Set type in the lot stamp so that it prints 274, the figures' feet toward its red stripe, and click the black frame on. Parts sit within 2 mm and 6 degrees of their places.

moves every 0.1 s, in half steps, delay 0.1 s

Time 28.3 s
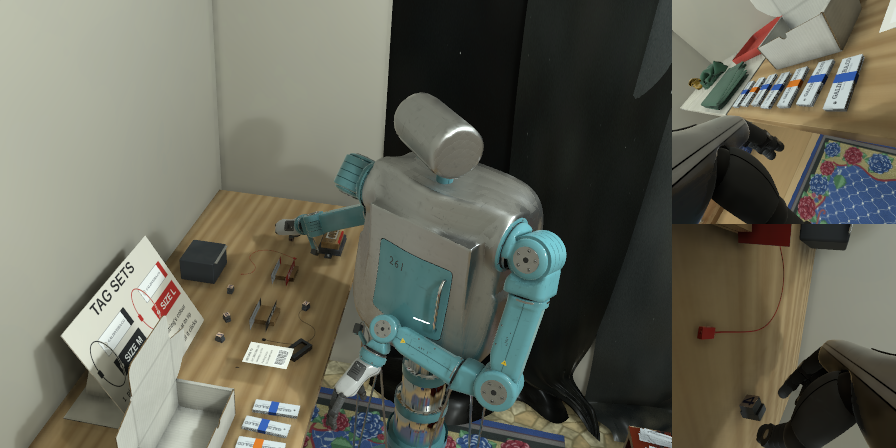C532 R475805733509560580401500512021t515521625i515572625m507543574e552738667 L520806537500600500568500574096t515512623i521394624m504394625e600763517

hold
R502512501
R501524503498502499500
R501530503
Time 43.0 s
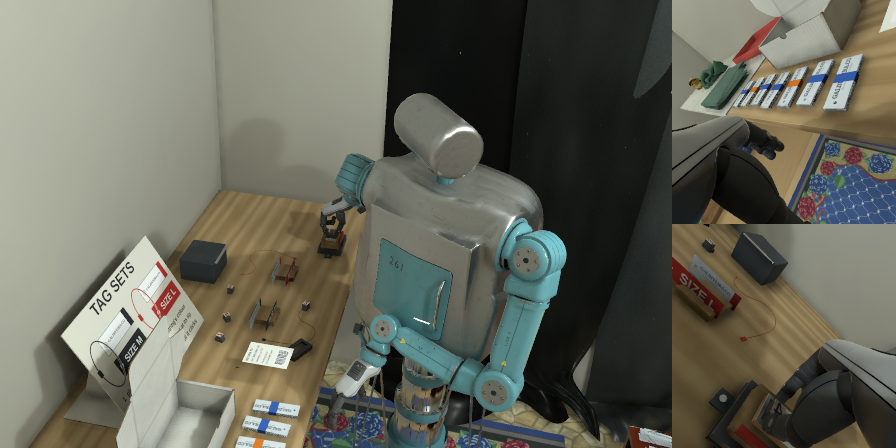C532 R510799724500600500402500520005t516532624i516560625m506544566e564736660 L520806537500600500568500574096t515512623i521394624m504394625e600764517

Re518446527
Rt501505499e514446527
Rt500502500i500498500e507464519
R500504500t500499500i500501500e502480510
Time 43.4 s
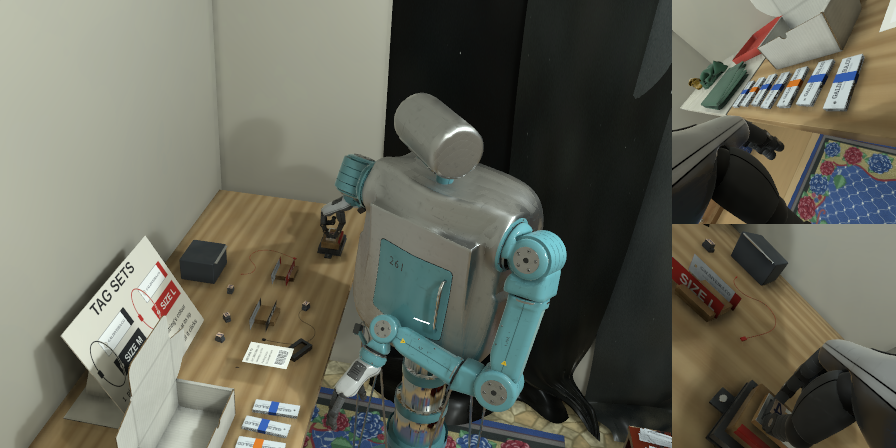C532 R510799724500600500402500520005t516532624i516560625m506544566e568725666 L520806537500600500568500574096t515512623i521394624m504394625e600764517

Re500492504
R500504500500500500500t500499500i500502500
Rt500498500i499503500
R500502500t500496500i499505500e500492504
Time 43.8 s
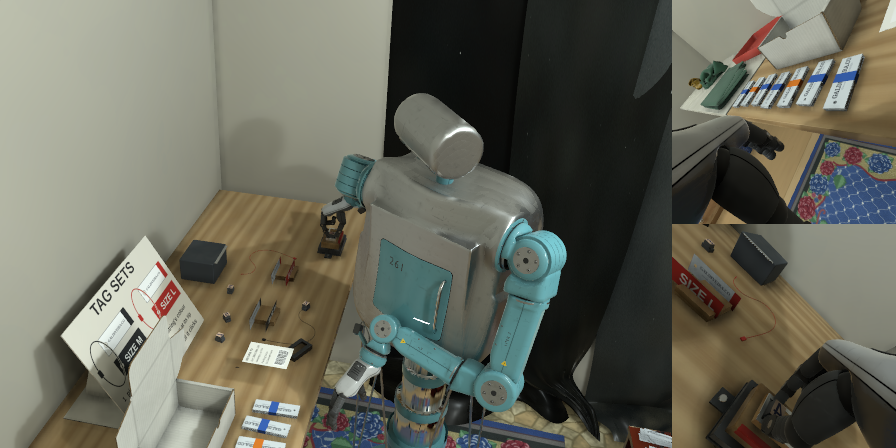C532 R510799724500600500402500521007t515530624i516561625m506544566e568722667 L520806537500600500568500574096t515512623i521394624m504394625e600764517

R498490499t500491500i499513500m500499503
R496472500500498500500i500514500m500498504
R481452484500488500500i500508500m500499504e512484497
R460440463500474500500i500501500m500501505e512488493
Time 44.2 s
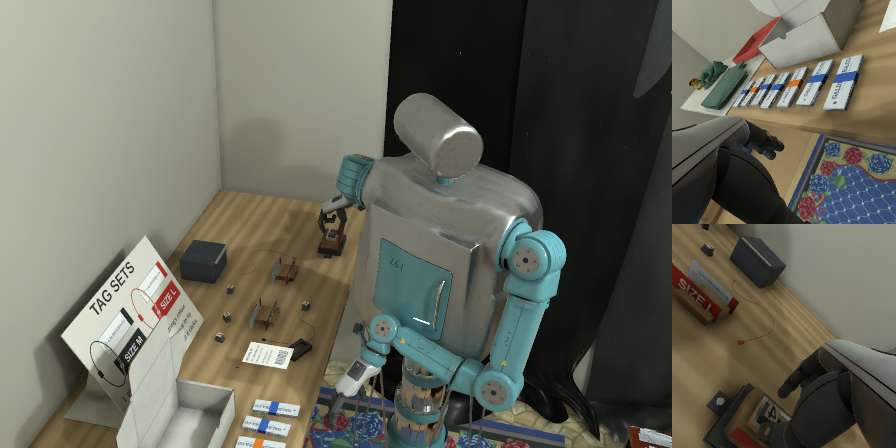C532 R510795724500600500402500519021t515522624i515573625m506543569e569719668 L520806537500600500568500574096t515512623i521394624m504394625e600764517

R437450441500464500500m500501504e502494501
R418472425500460500500e489500510
R408492414500458500500
R407500411498458499500e469524514
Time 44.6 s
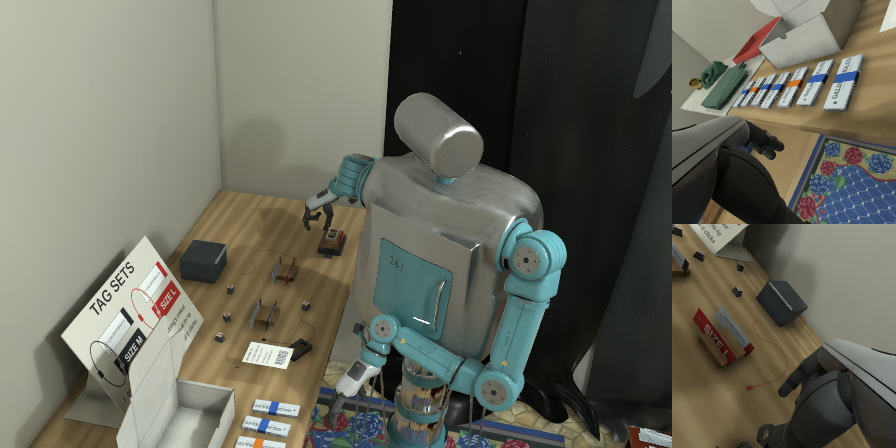C532 R496787710500600501400500493022t515521624i515573625m506543574e570718668 L520806537500600500568500574096t515512623i521394624m504394625e600763517

R417500405497456501500e465552499
R431500394499456502500e467574480
R461500386500458500500e488546479
R491500380500460500500e507516481
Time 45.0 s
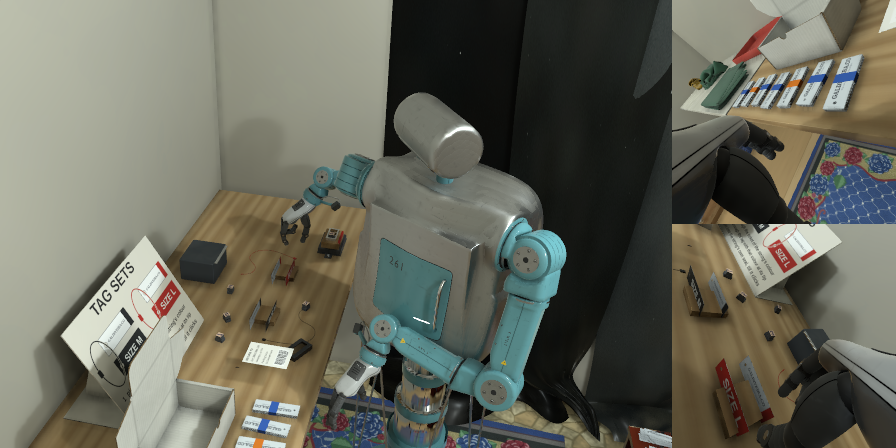C532 R479787689499600500407500463022t515521624i515573625m506543574e563727668 L520806537500600500568500574096t515512623i521394624m504394625e600763517

R518498380498458499500
R534500379498456499500e531470495
R542506380500458500500e531440515
R545514382498458499500e522448515
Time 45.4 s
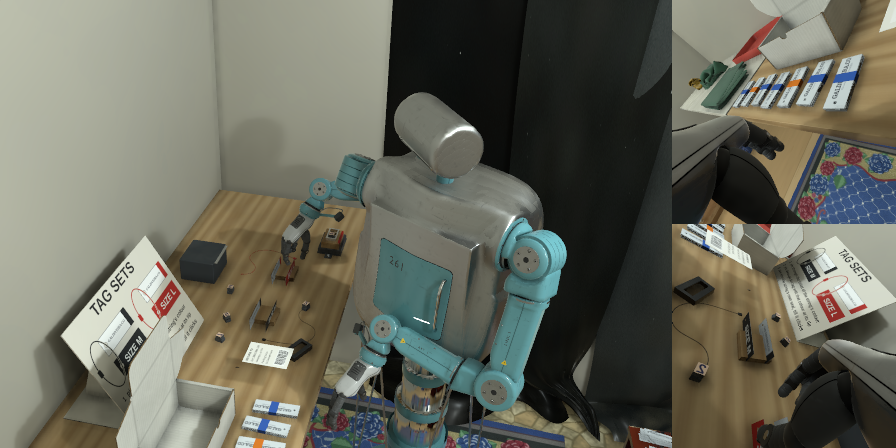C532 R484787664500600501423501436022t515521624i515573625m506543574e567727665 L520806537500600500568500574096t515512623i521394624m504394625e600763517

R539536399496460500500e505478509
R530562423497462501500e484498515
R520568454498470499500e473510518
R509556480498482499500e477516511
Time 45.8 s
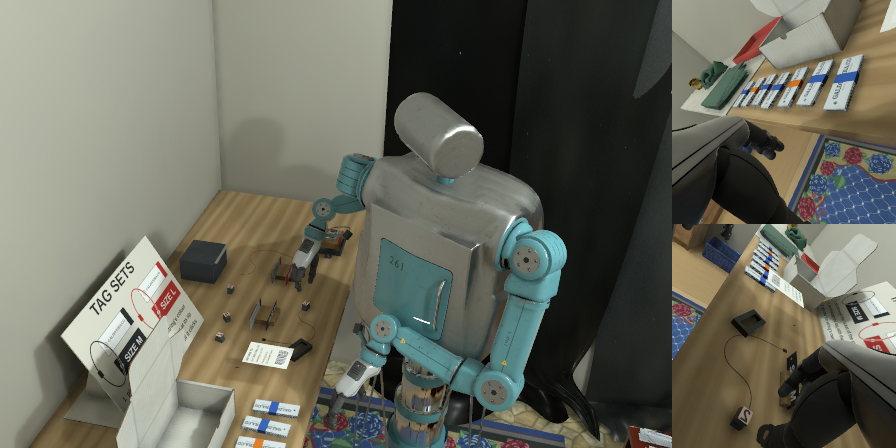C532 R490794646499600500442500419022t515521624i515573625m506543574e568721668 L520806537500600500568500574096t515512623i521394624m504394625e600763517

R503532495498492499500e485514504
R500512500
hold
hold
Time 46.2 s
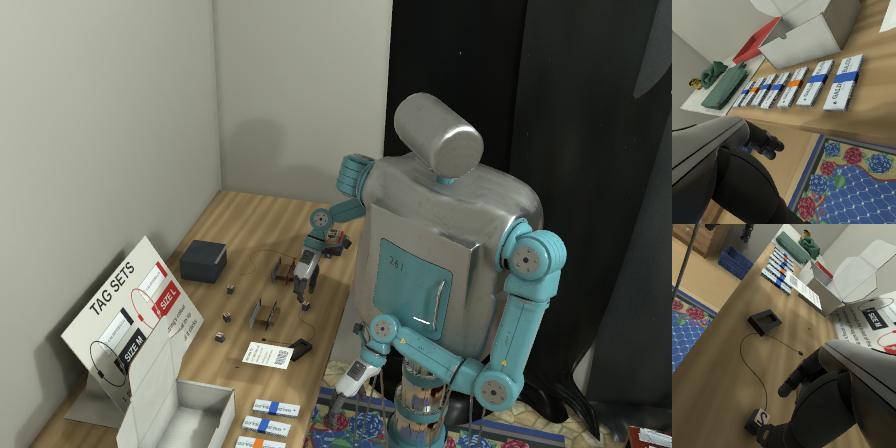C532 R492802643500600500449500414022t515521624i515573625m506543574e565723669 L520806537500600500568500574096t515512623i521394624m504394625e600763517

R500514500t500501500
R502528501t500505500i500496500
R500534500
R500528500t500505500
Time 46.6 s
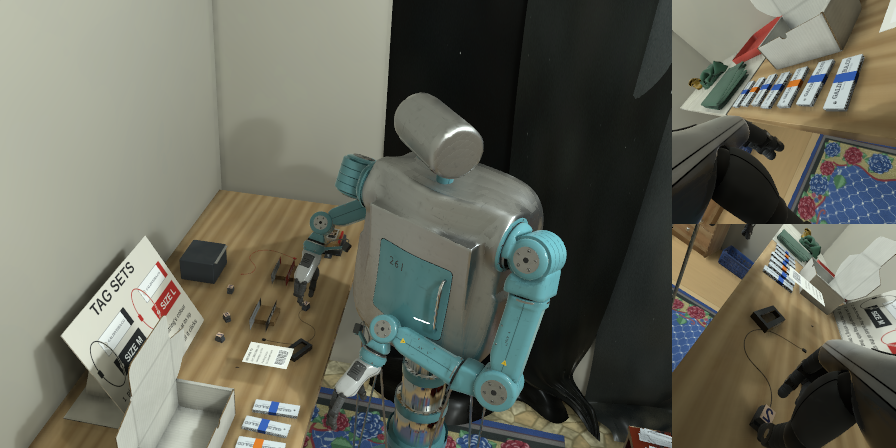C532 R492806643500600499449500414019t515524624i515571625m506543574e564725669 L520806537500600500568500574096t515512623i521394624m504394625e600763517

R500520500t500504500i500497500
R500510500t500504500i500497500
R500504500t500504500i500497500
Rt500504500i500497500
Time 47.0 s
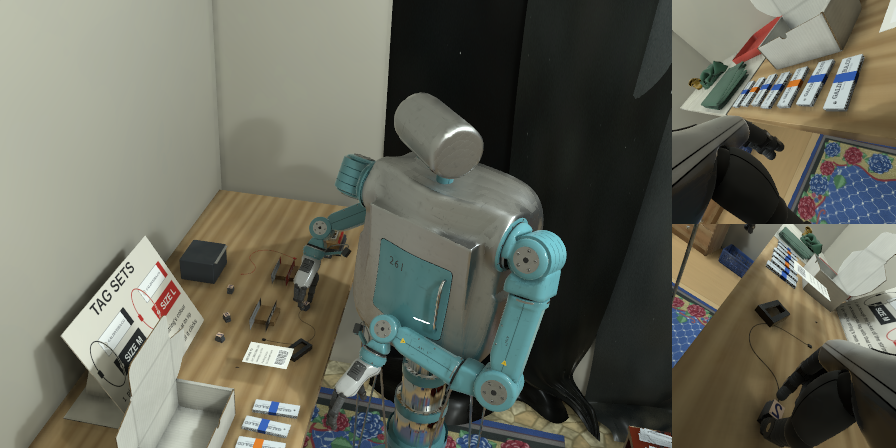C532 R492809643500600500449500414012t516529624i516568625m506543574e563727668 L520806537500600500568500574096t515512623i521394624m504394625e600763517

Rt500504500i500497500
Rt500504500i500497500
Rt500504500i500496500
R500498500t500504500
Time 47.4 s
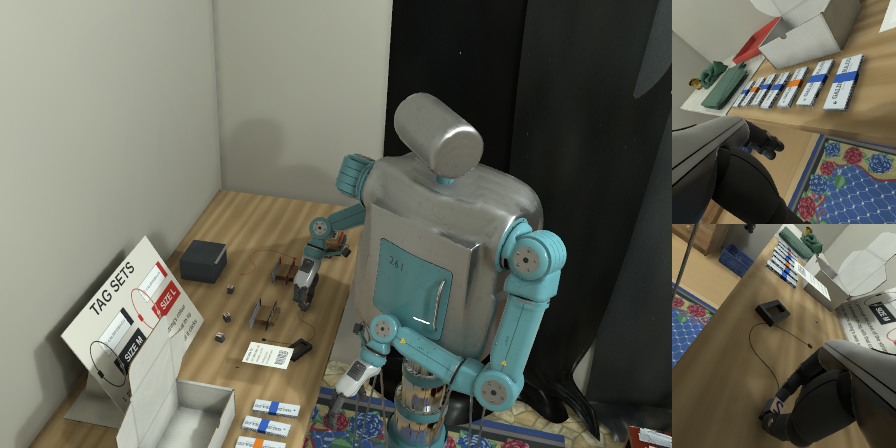C532 R492809643500600500449500414007t516533624i516565625m506543574e563727668 L520806537500600500568500574096t515512623i521394624m504394625e600763517

R500488500t499500500i499500500
R500474500t500504499i500497499m500500499
R501454503502504501500t500504498i500496498m500500497
R503434508500510500500t501506498i501494498e527466500
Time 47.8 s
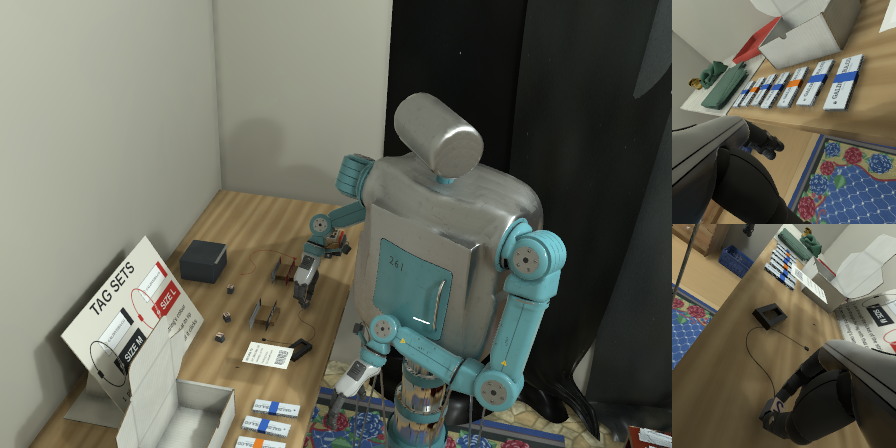C532 R492807643500600500449500414005t515534625i515564625m506543574e564726668 L520806537500600500568500574096t515512623i521394624m504394625e600763517

R506418529500524500500i501495499m500500497e548472474
R513416557500536500500t500505499m500500497e555482455
R520440592500542500500m500500497e555488451
R528468618500546500500m500500497e535492464
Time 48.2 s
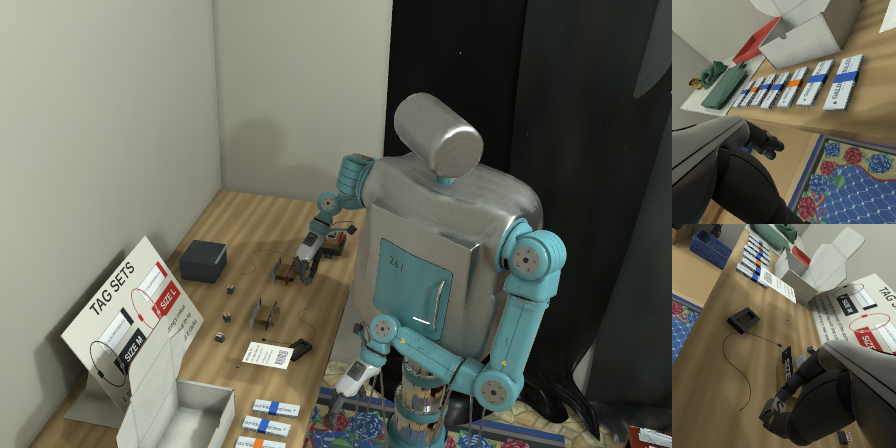C532 R493789652500600500433500426004t515535624i516563625m506544569e573720664 L520806537500600500568500574096t515512623i521394624m504394625e600763517

R531488630500548500500e519494478
R530498632500546500500
R530500632500546500500
R530500632500546500500
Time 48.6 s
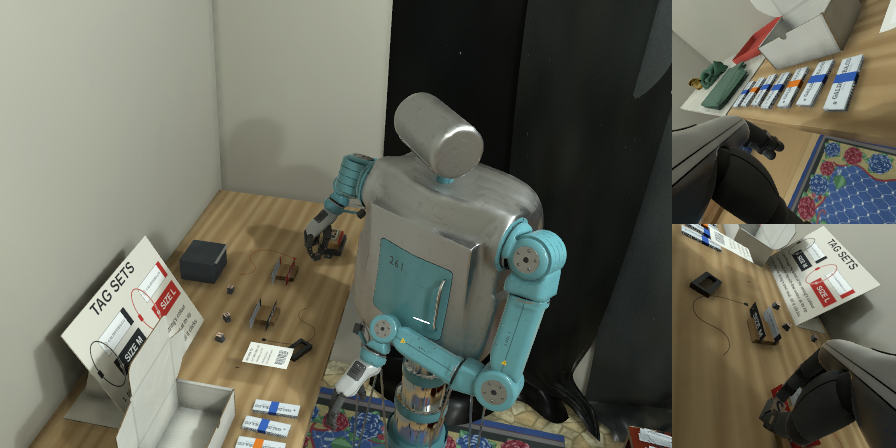C532 R499787679500600499412500452004t515535624i516563625m506544567e578718659 L520806537500600500568500574096t515512623i521394624m504394625e600763517

R530500632503546499500
R530502632503546499500
R530502632503548499500
R530502632502548501500
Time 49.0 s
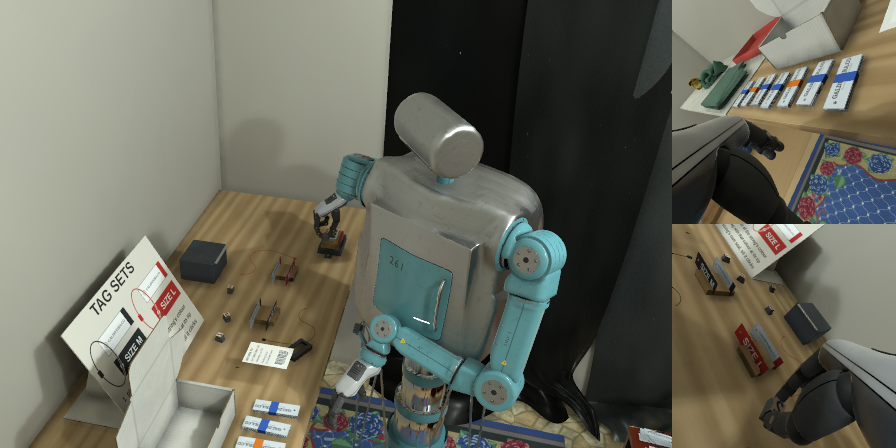C532 R506787707500600499401500484004t515535624i516563625m506544567e575718663 L520806537500600500568500574096t515512623i521394624m504394625e600763517

R529510625502544501500
R524520611501540498500
R516530574501530498500e458532518
R507536537503518499500e471540500
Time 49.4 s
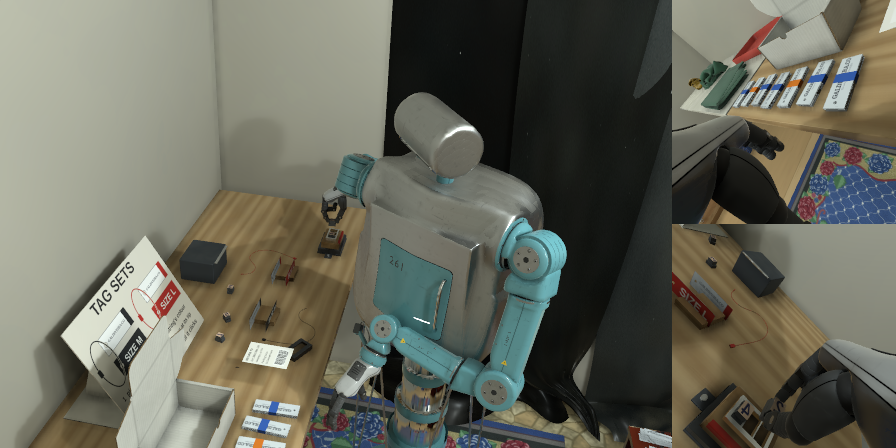C532 R511789731500600499401500515004t515535624i516563625m506544567e566720670 L520806537500600500568500574096t515512623i521394624m504394625e600763517

R502528510e487526494
Re496508498
R500502500501500498500
hold
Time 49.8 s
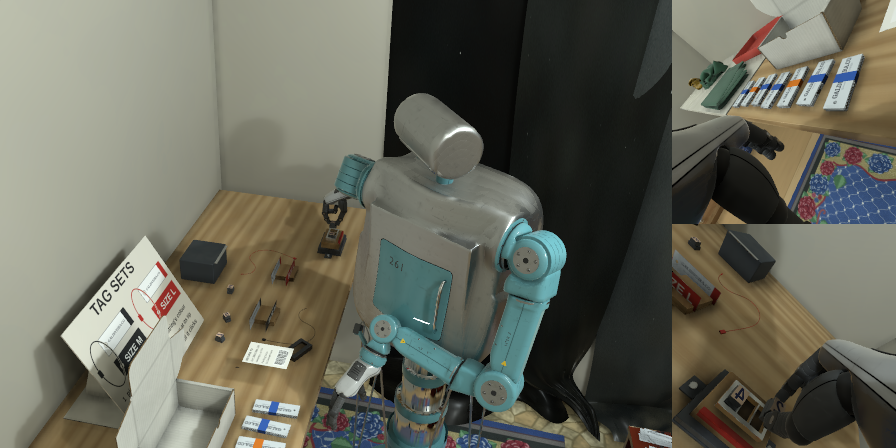C532 R512794734500600500402500520004t515535624i516563625m506544567e562725670 L520806537500600500568500574096t515512623i521394624m504394625e600764517

R500502500
R503508499500502500500
R505518498499504502500e495518491
R505520498e492522489
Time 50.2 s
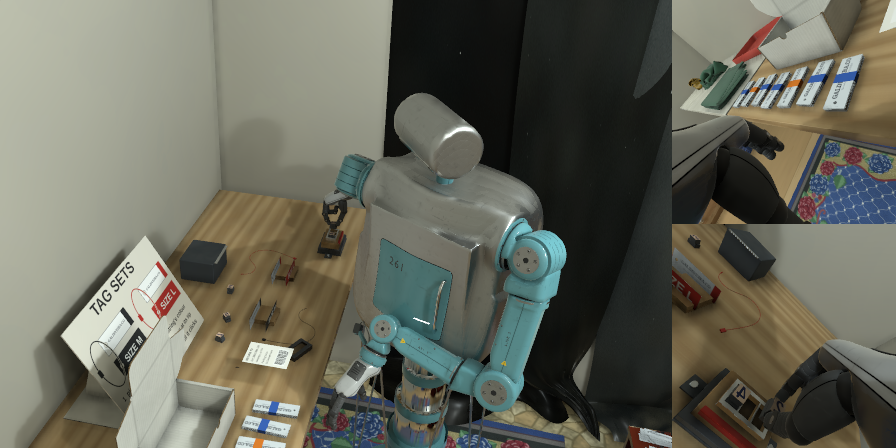C532 R512795734500600500402500521004t515535624i516563625m506544567e562725670 L520806537500600500568500574096t515512623i521394624m504394625e600764517

R501516498e490520493
R500514500
R500514500
R499508502
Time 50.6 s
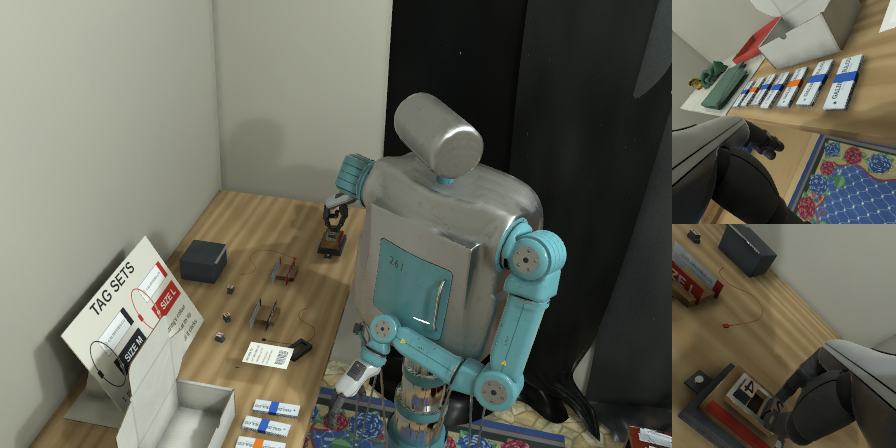C532 R513798734499600499402499521004t515535624i516563625m506544567e561729668 L520806537500600500568500574096t515512623i521394624m504394625e600763517

R500504500
hold
hold
R500502500t501502499i500498499
Rt499500500i500499500
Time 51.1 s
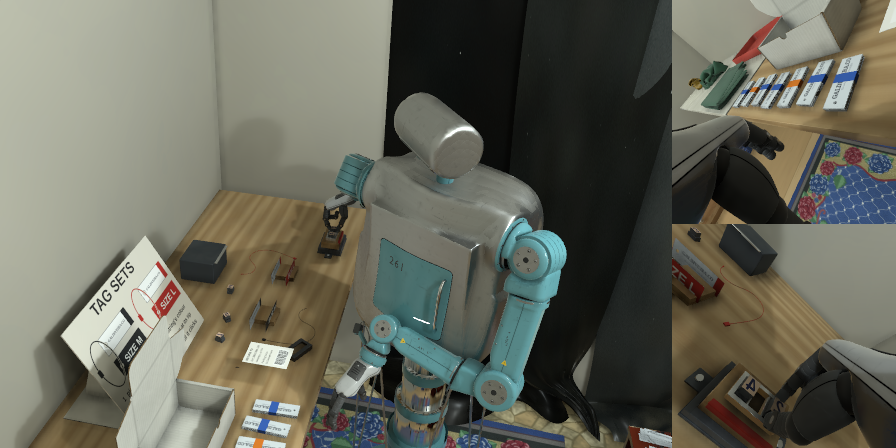C532 R513799734499600500402499521004t515535624i516563625m506544567e560730668 L520806537500600500568500574096t515512623i521394624m504394625e600763517

Rt500499500i500501500
R500502500t500499500i500502500
Rt500498500i500503500
R500498500t500497500i500504500
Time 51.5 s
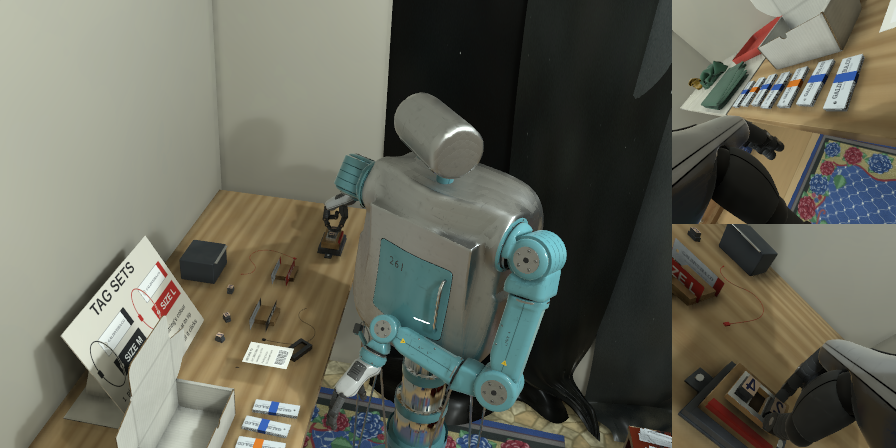C532 R513799734499600500402499521006t515533624i516563625m506544567e560730668 L520806537500600500568500574096t515512623i521394624m504394625e600763517

R498484499500498500500t500489500i500511501m500500502
R496464494500494500500i499510501m500499503e511496496
R483448472500476500500i499505500m500500506e511502490
R465442443500456500500i499499500e504514487
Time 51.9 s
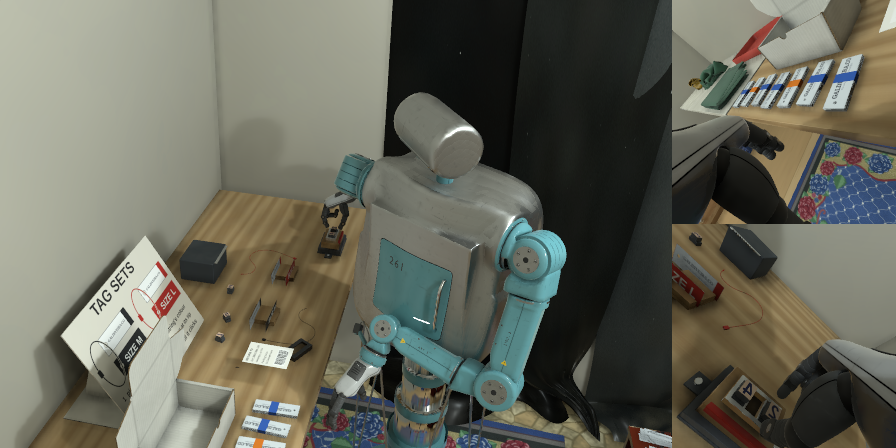C532 R512796733499600500402499519019t515525625i516573626m506543569e561729668 L520806537500600500568500574096t515512623i521394624m504394625e600763517

R447458417500442500500i500498500m500501504e487536481
R438480402500436500500e472552475
R433494395498434499500e471542482
R432500392498432499500e477524493
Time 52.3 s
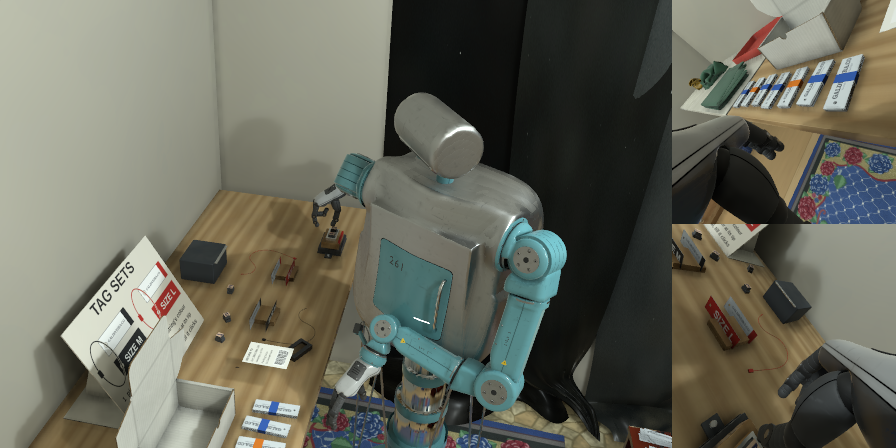C532 R503787717499600500402499482022t515522624i515573626m506544574e560736664 L520806537500600500568500574096t515512623i521394624m504394625e600763517

R431502389498432499500e477516502
R431500389497432501500
R428500390499432502500
R430500391500432500500e461504521
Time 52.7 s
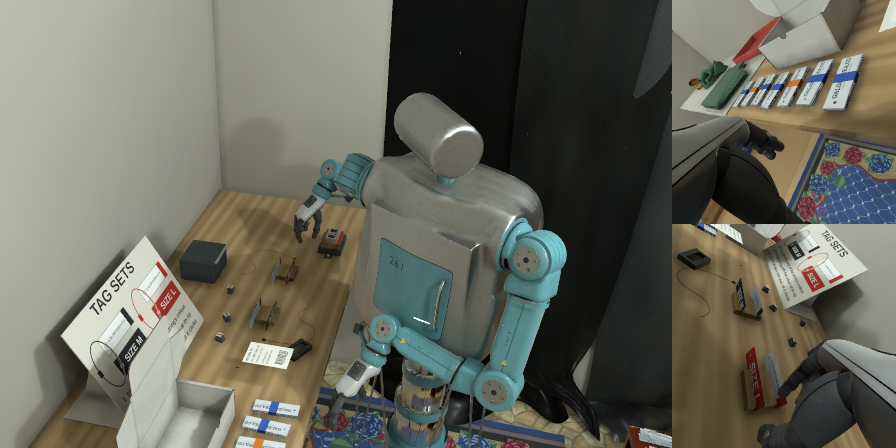C532 R489787695500600500421500438022t515522624i515572626m506544574e555740663 L520806537500600500568500574096t515512623i521394624m504394625e600763517

R431500389498434499500
R431500389498434499500
R431500389497434501500
R432500392497434501500
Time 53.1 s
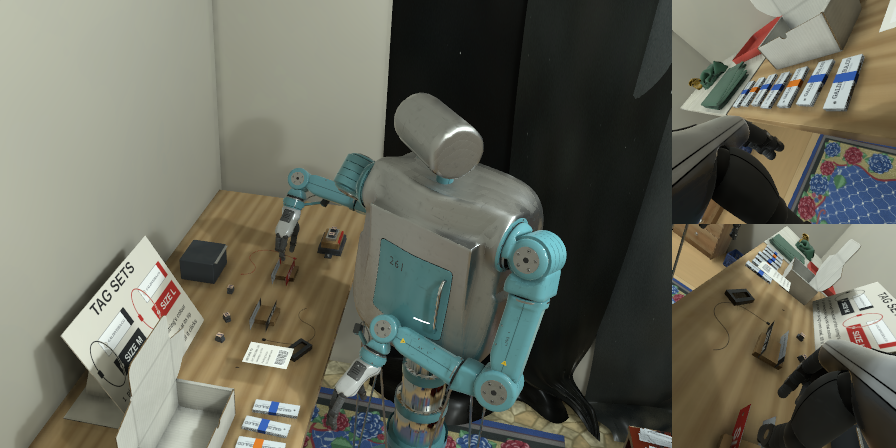C532 R474787672501600501459501409022t515522624i515572626m506544574e545742667 L520806537500600500568500574096t515512623i521394624m504394625e600764517

R432500392497434501500
R432500392500434500500e389490523
R432500392500434500500e379484517
R434500393498436499500
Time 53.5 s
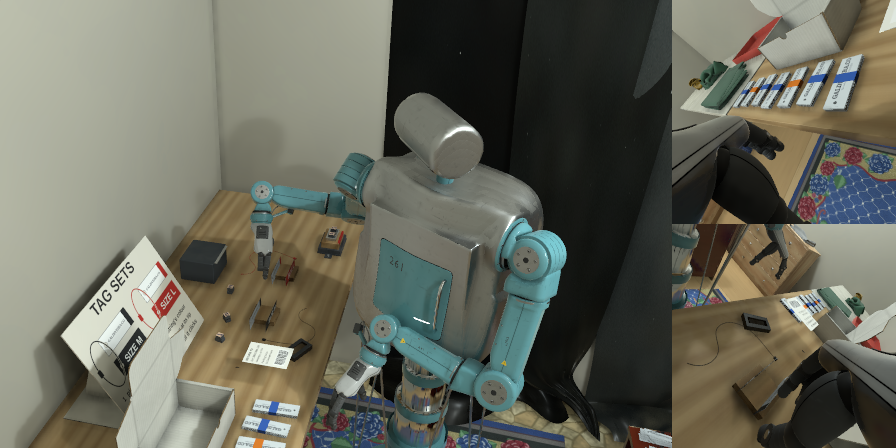C532 R460787648500600500507500400022t515522624i515572626m506544574e524742671 L520806537500600500568500574096t515512623i521394624m504394625e600763517

R433500390497436501500
R433500390497434501500e356472471
R436506396499436502500e361464458
R439514404499440502500
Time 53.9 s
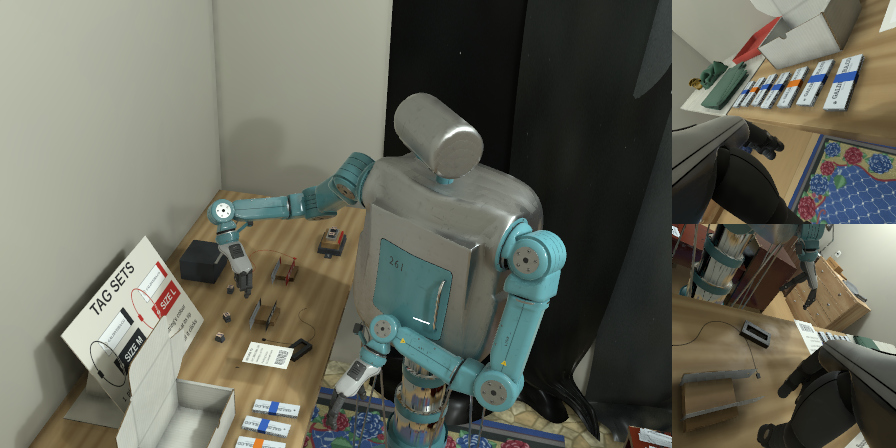C532 R446787625501600500553499415022t515522624i515572626m506544574e495739668 L520806537500600500568500574096t515512623i521394624m504394625e600764517

R448538418499442502500
R460562436500444500500
R477566460499458502500
R491552482499474502500
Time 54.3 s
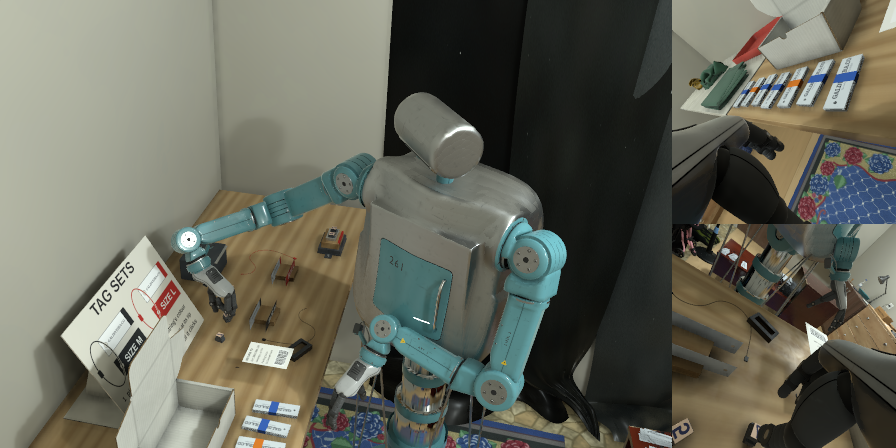C532 R436793609501600501581500441022t515522624i515572626m506544574e473736651 L520806537500600500568500574096t515512623i521394624m504394625e600763517

R498530495499488502500
hold
R500502500
hold
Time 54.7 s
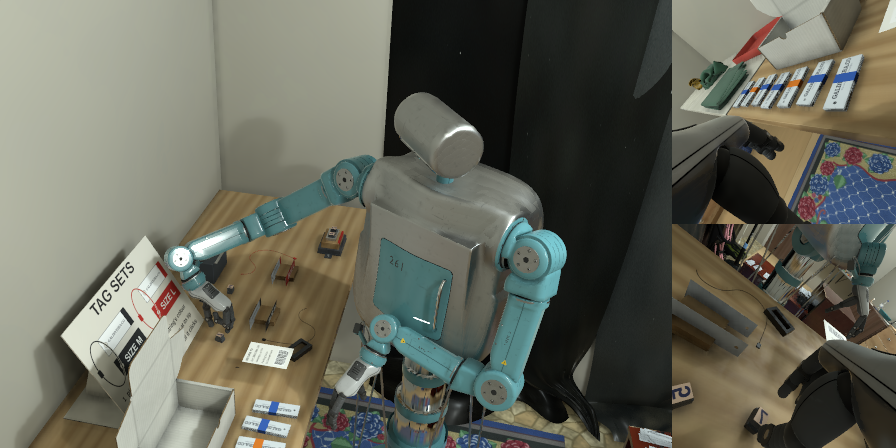C532 R434802606500600500590500456022t515522624i515572626m506544574e470738644 L520806537500600500568500574096t515512623i521394624m504394625e600763517

Rt500502500i500497500
R500510500t500505500i500494500
R498524499i500494500
R500532500t500505500i500494500
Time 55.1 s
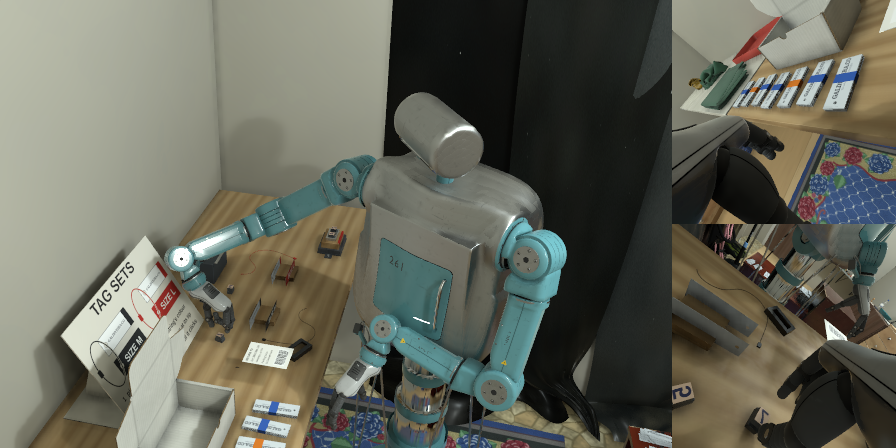C532 R434803606500600500590500456019t515523624i515570626m506544574e470738644 L520806537500600500568500574096t515512623i521394624m504394625e600763517

R500530500t500504500i500494500
R500522500t500504500i500494500
R500512500t500504500i501494500
Rt500504500i501493500
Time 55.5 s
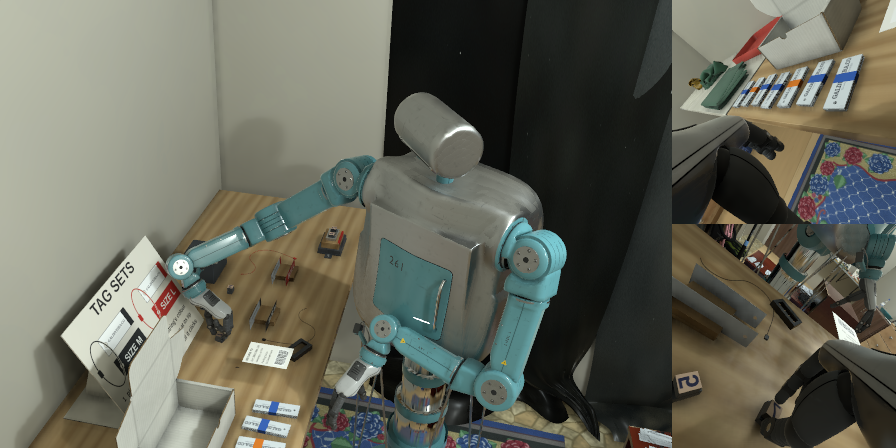C532 R434809606500600500590500455010t515529624i515563626m506544574e470740641 L520806537500600500568500574096t515512623i521394624m504394625e600763517

R500502500t500505500i501493500
Rt500503499i500496498m500500499
R500500500t501505498i501494497m500500497
R500492500
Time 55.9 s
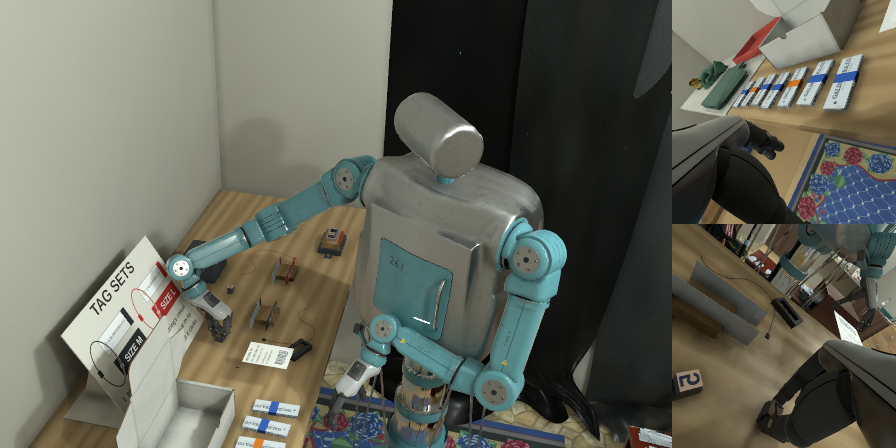C532 R434809606500600500590500455006t515531625i516559627m506544574e470740641 L520806537500600500568500574096t515512623i521394624m504394625e600763517

R502478501i501495498m500500497
R504460506500506500500m500500497
R508446515500514500500
R524440538500530500500m500500497
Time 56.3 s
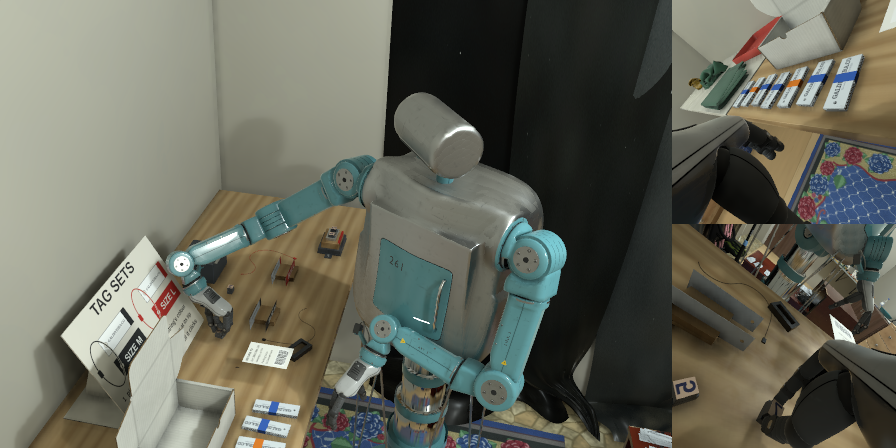C532 R434806606500600500589500455006t515530624i516559625m507544571e471739644 L520806537500600500568500574096t515512623i521394624m504394625e600763517

R538438560498546499500
R548442576498558499500e589482607
R553450583498562499500e609492592
R556458591500564500500e627500576
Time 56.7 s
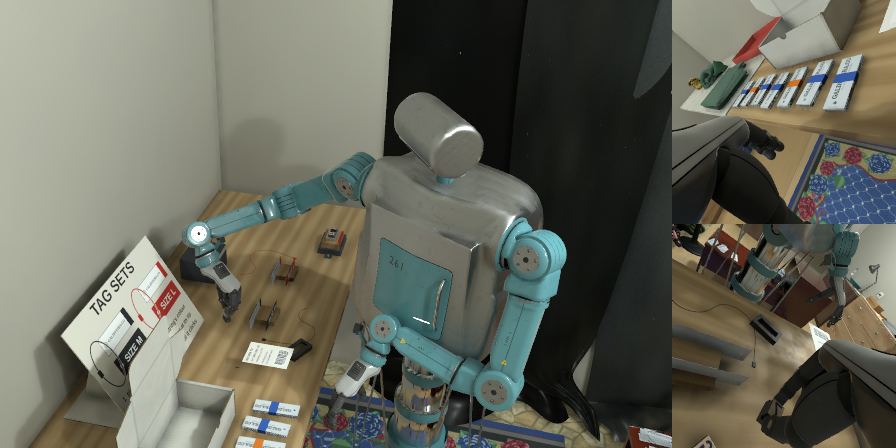C532 R441792617499600500571500430006t515531624i516559625m507544568e482734663 L520806537500600500568500574096t515512623i521394624m504394625e600763517

R561464600500568500500
R567472610500574500500
R570480613500576500500
R570484613500574500500
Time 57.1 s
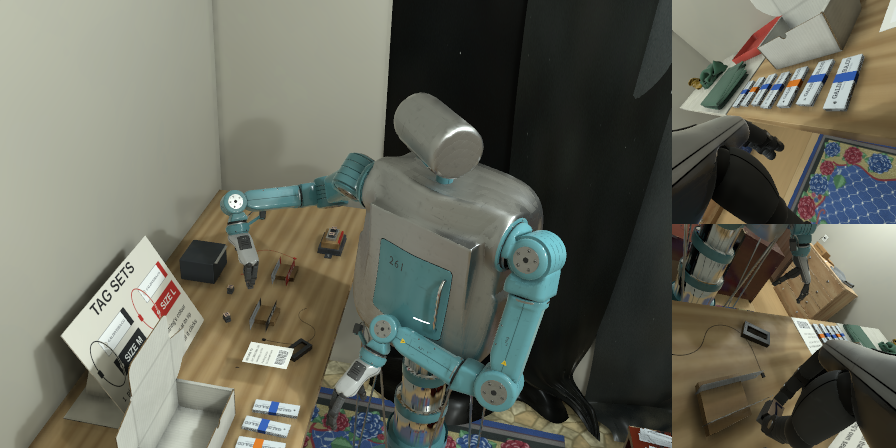C532 R454784638498600500529500404006t515531624i516559625m507544567e511734677 L520806537500600500568500574096t515512623i521394624m504394625e600763517

R569488611498574499500
R569492611498572499500e620510467
R571494611501572498500e605512457
R572496610501572498500e592500460
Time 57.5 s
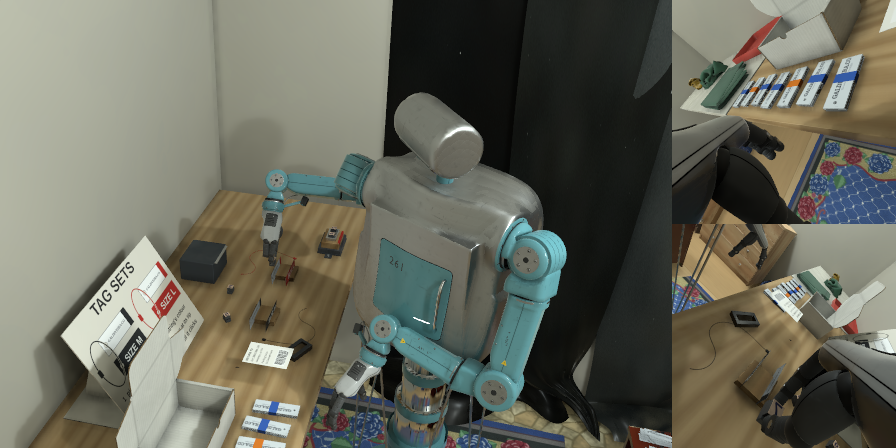C532 R468781661498600500476499403006t515531624i516559625m507544567e540734675 L520806537500600500568500574096t515512623i521394624m504394625e600764517

R572496610501572498500e578490466
R570498609500570500500
R569500611500570500500e544506463
R569500611500570500500e518532458
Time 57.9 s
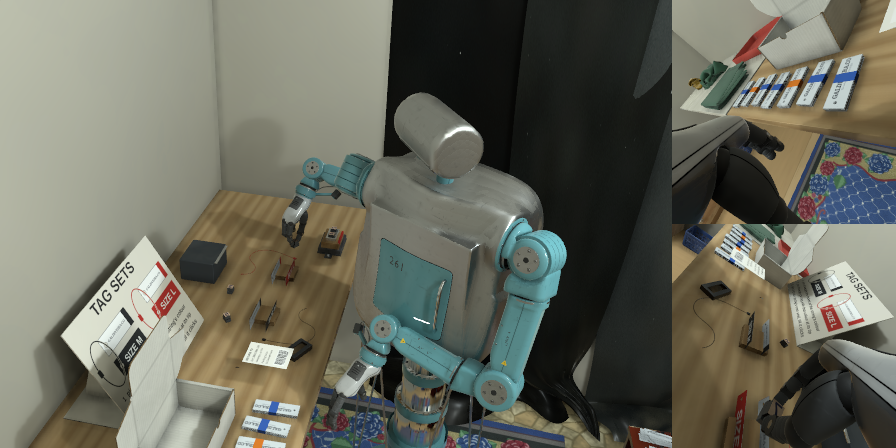C532 R483780685499600500430499428006t515531624i516559625m507544567e557733668 L520806537500600500568500574096t515512623i521394624m504394625e600764517

R570502609501570498500e494548457
R571506607501572498500e476550466
R569512606501570498500e462544477
R563530599499566497500e466528493
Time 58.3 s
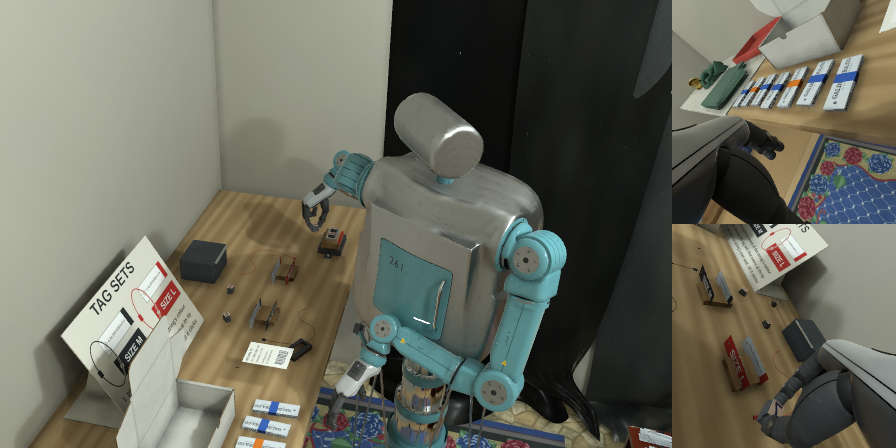C532 R497780708499600500404499472006t515531624i516559625m507544567e558741660 L520806537500600500568500574096t515512623i521394624m504394625e600763517

R554550586499558497500e478514500
R541560566502544496500
R524552543504528497500
R509536522503514499500
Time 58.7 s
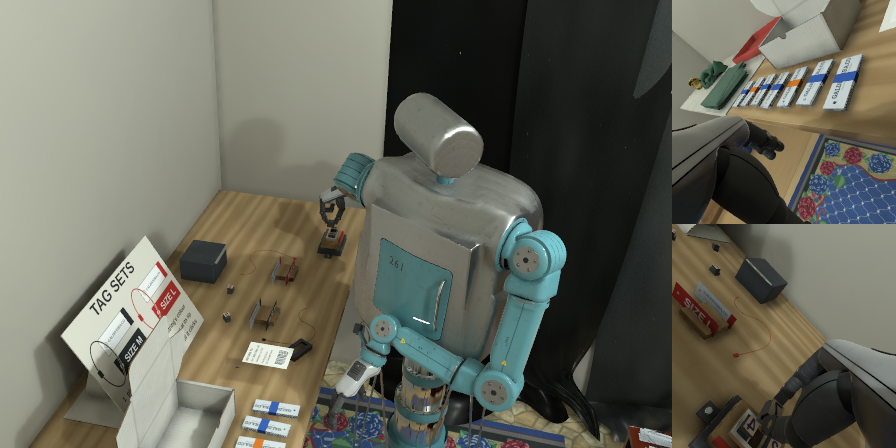C532 R510789726500600499401500514006t515531624i516559625m507544567e553745659 L520806537500600500568500574096t515512623i521394624m504394625e600764517

R501518507
hold
hold
R498500499501500498500
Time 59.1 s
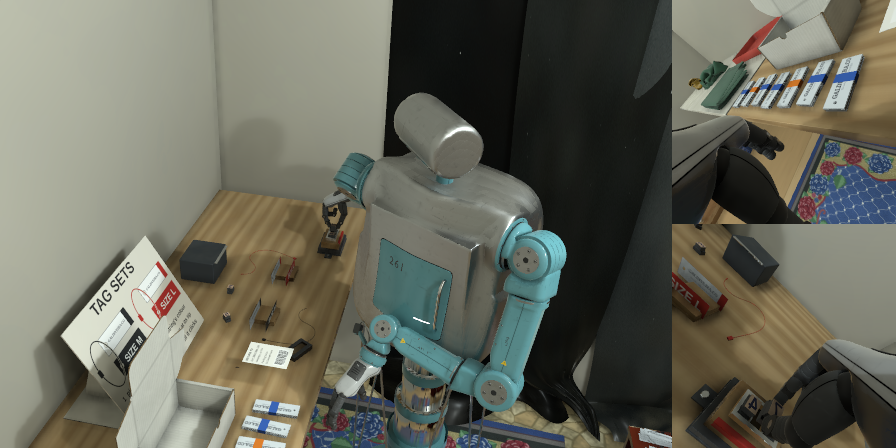C532 R511794729500600500402500520006t515531624i516559625m507544567e551745659 L520806537500600500568500574096t515512623i521394624m504394625e600764517

hold
Ri500496499m500500499
R497504501
R496514503500500496500
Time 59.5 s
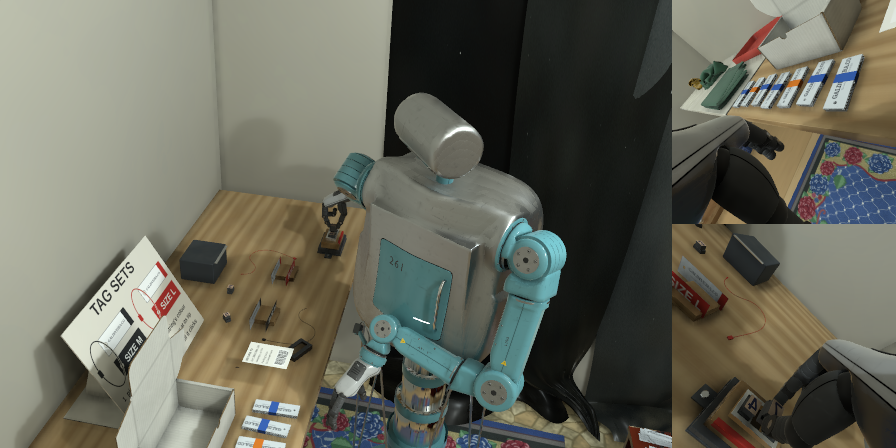C532 R511794729500600500402500520006t515531624i516559625m507544567e551745659 L520806537500600500568500574096t515512623i521394624m504394625e600764517

R495520502
R497518501
R500514500
R500514500
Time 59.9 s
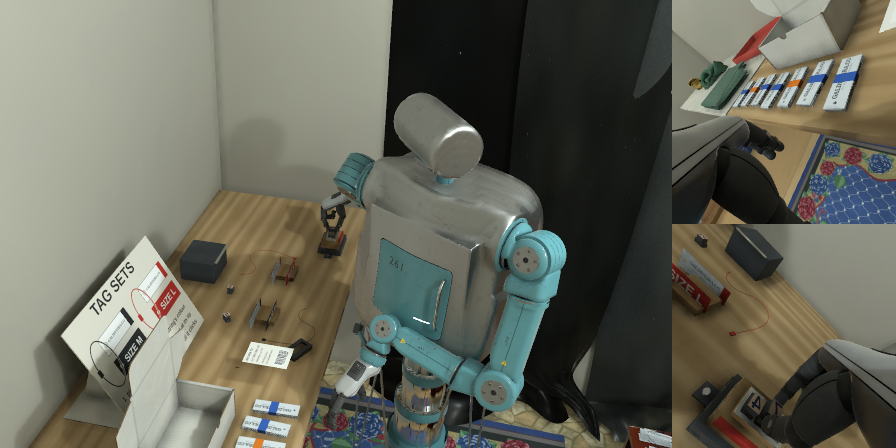C532 R510797730503600500402502520006t515531624i516559625m507544567e550746660 L520806537500600500568500574096t515512623i521394624m504394625e600764517

R500514500
R500508500501500498500
hold
hold
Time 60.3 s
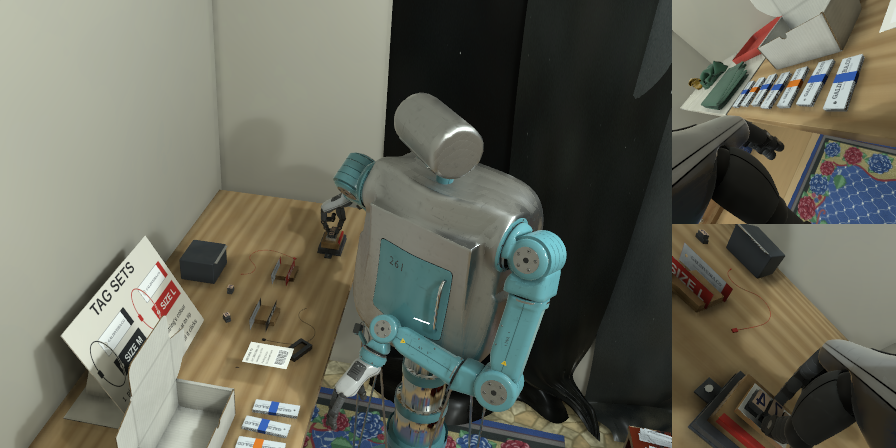C532 R510799730503600500402503520006t515530624i516559625m507544567e550746660 L520806537500600500568500574096t515512623i521394624m504394625e600764517

hold
R500502500e509492504
Re521482508
Re528476511
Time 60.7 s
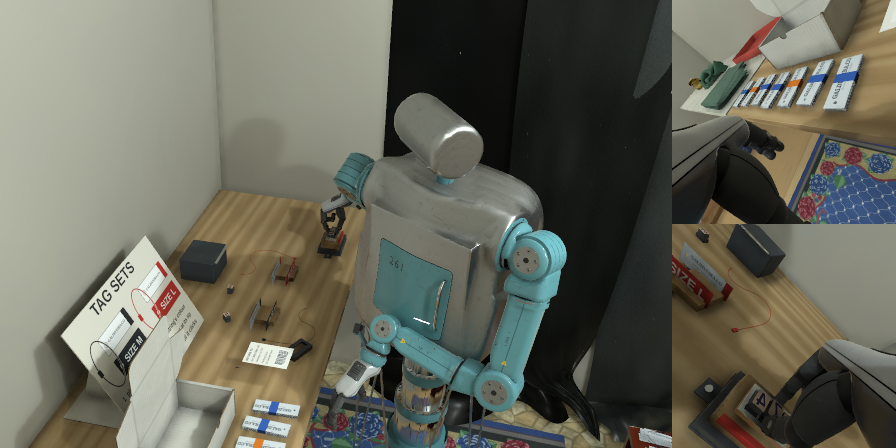C532 R510799730503600500402503520006t515530624i516559625m507544567e550746660 L520806537500600500568500574096t515512623i521394624m504394625e600763517

Re530474512
R500504500t500502500i500498500
Rt500499500i500501500
R502506501
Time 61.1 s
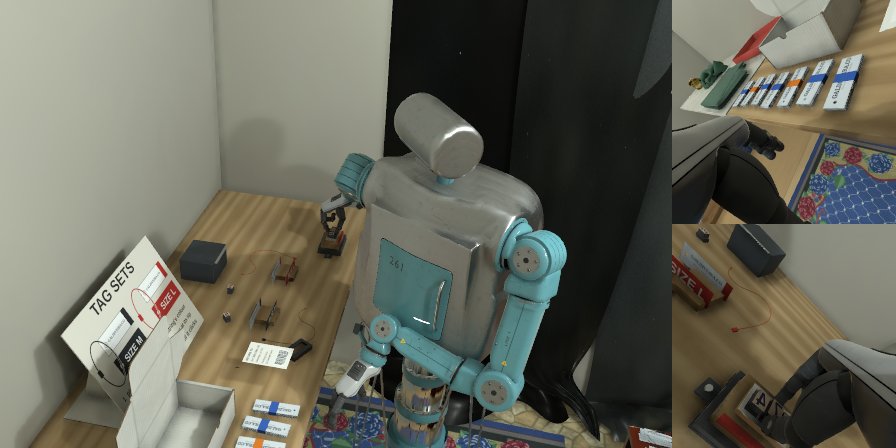C532 R510799730503600500402503520007t515530624i516558625m507544567e556741661 L520806537500600500568500574096t515512623i521394624m504394625e600764517

Rt500499500i500503500
Rt500498500i499503500
R500504500t500497500i499505500
R500492500t500491500i499515501m500500502
